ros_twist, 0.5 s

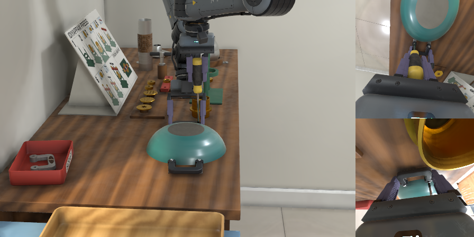R 72 -102 22, 26 42 -87, -86 52 0, 85. L 60 -60 168, -1 1 -100, 84 -54 -1, 30. Base. Camera 910 1319 643, -46 -81 -35, -87 50 -1

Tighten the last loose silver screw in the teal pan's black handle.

right_twist: {linear: {x: 0.000, y: 0.000, z: 0.000}, angular: {x: 0.00, y: 0.00, z: 0.00}}
right_gripper: {position: 0.075}
left_twist: {linear: {x: -0.006, y: -0.007, z: 0.000}, angular: {x: 0.00, y: -0.01, z: -1.87}}
left_gripper: {position: 0.000}
cmd_vel: {linear: {x: 0.000, y: 0.000}, angular: {z: 0.000}}
